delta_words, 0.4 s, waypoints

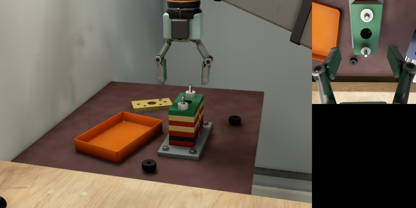R 50 252 786, 0 100 0, 97 0 -24, 75. Base. Camera 399, -1 36 93, 100 3 0

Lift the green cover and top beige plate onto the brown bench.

R right 8 down 62 away 13 cw 3 B500500500
